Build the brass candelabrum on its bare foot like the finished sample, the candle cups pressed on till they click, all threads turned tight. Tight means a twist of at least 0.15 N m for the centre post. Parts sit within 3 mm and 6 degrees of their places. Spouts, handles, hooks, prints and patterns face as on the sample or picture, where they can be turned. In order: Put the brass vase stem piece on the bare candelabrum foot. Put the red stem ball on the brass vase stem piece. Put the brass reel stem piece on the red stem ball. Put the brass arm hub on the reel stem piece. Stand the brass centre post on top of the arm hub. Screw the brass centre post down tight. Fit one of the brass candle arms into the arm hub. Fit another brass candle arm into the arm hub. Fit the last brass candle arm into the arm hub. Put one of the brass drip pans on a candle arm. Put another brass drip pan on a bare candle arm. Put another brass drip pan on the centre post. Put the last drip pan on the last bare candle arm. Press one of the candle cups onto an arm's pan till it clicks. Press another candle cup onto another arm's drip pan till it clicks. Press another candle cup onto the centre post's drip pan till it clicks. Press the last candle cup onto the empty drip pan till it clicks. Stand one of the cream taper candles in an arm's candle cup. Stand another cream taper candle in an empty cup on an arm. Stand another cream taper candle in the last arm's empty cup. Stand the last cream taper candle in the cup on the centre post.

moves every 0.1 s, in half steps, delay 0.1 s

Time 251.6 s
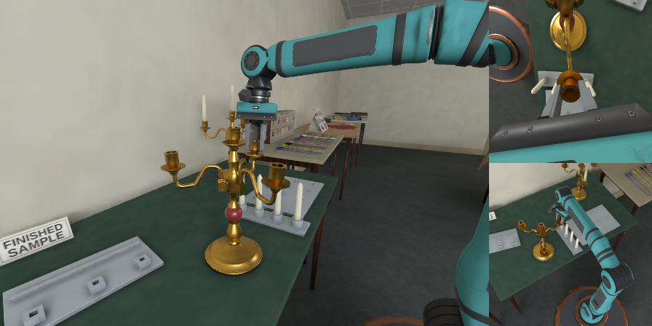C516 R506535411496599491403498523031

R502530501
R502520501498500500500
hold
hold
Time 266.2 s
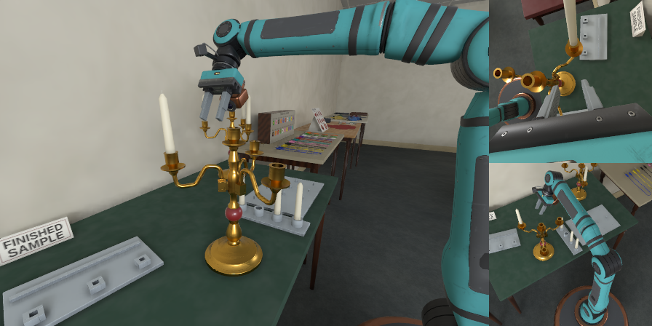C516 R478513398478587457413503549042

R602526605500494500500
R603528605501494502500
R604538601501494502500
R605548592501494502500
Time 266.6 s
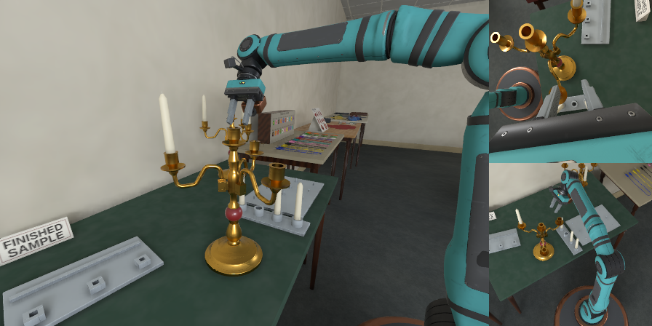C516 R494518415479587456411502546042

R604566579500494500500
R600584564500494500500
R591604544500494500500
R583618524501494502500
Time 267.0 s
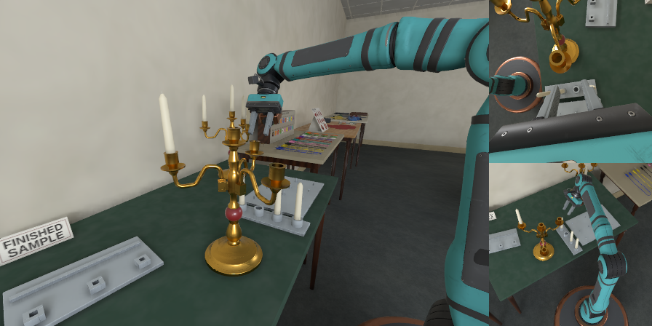C516 R511529428479587455410501543042

R571628504
R561632489502496499500
R554634478502496499500
R548632471
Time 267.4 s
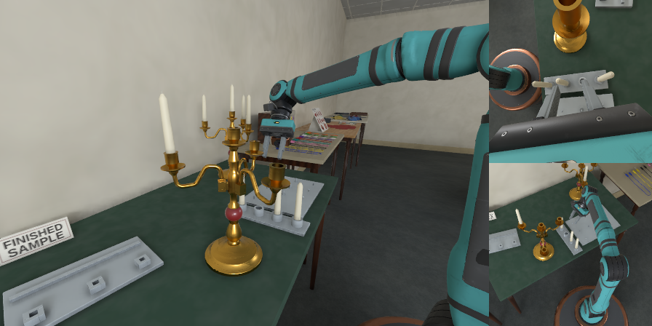C516 R522550429480586454409500541042

R541616473
R532592479
R520556487
hold
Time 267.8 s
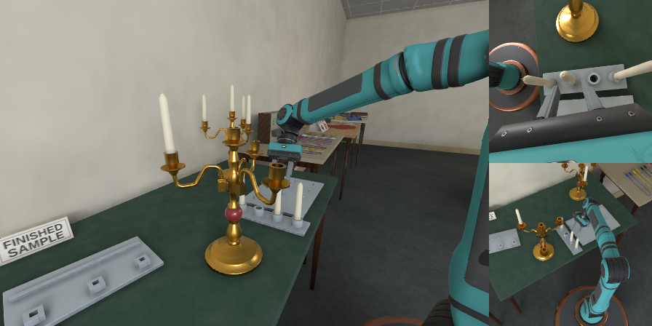C516 R528568425480587454408500540042

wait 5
R499498498
hold
hold
R499498498
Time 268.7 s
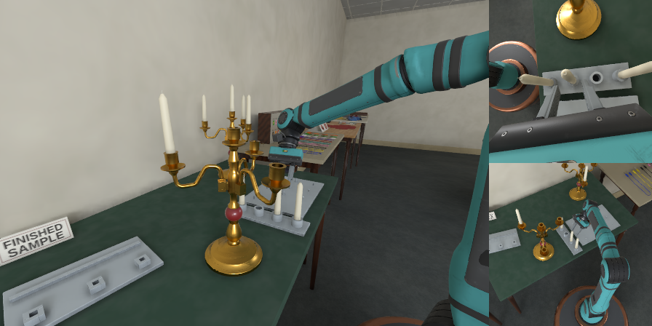C516 R529570425480587454408500540042

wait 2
R497518488
R493536479
R489552470
R489554470
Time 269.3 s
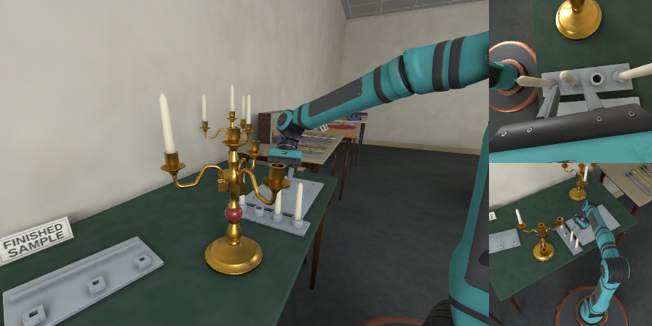C516 R528573423480587454408500540042

R490548472
R492536477
R496522486
hold
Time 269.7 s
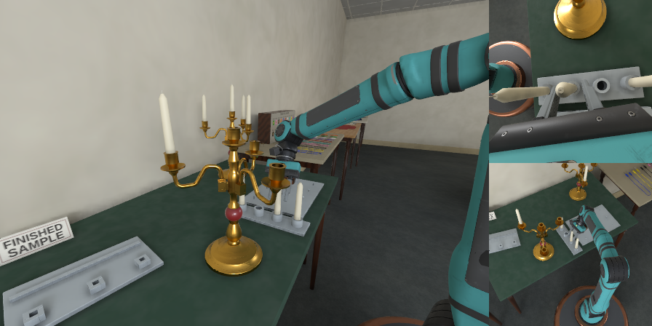C516 R526581419480587454408500540042

hold
hold
R501498497498500501492
hold
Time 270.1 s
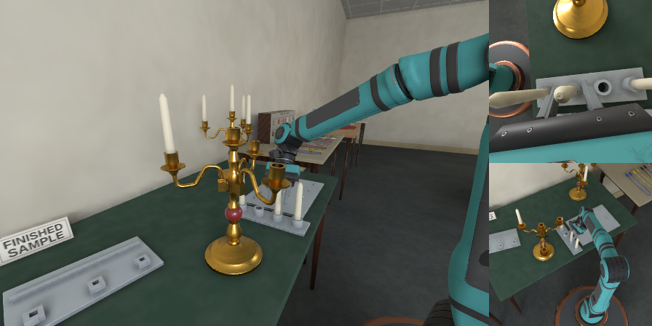C516 R526583418480587454408500540042

R501498497500498500492
hold
R502498499501500502492
hold
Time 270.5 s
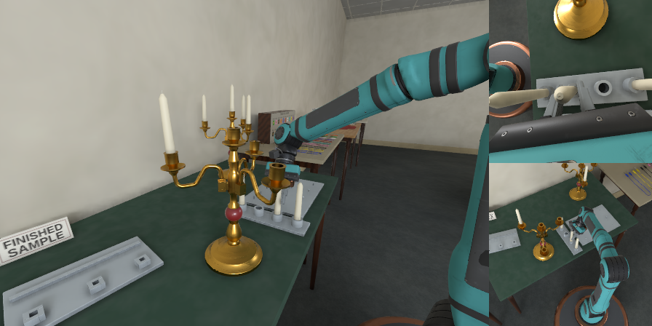C516 R526583418481587454408500539026

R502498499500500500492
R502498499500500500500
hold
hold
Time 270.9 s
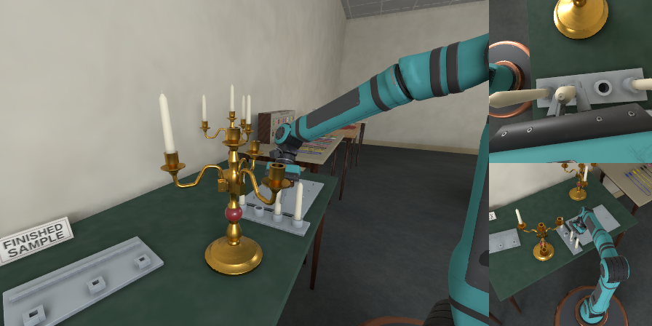C516 R526583418480586454408500540018

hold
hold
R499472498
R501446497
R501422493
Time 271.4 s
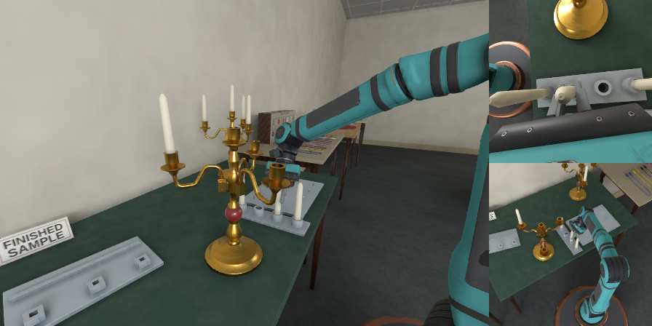C516 R526581418480586454408500540018

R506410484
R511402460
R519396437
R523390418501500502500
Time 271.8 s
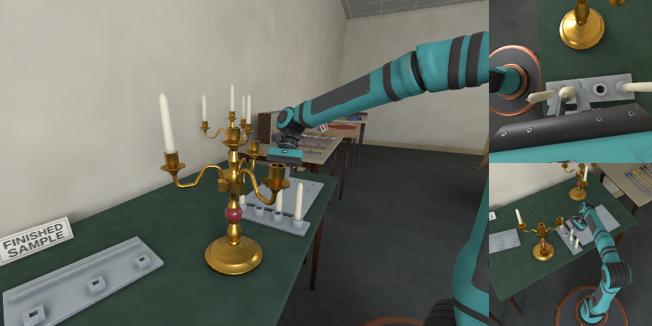C516 R527567415480587454408500540018

R526388410
R526386410501500502493
R524386409
R518388407
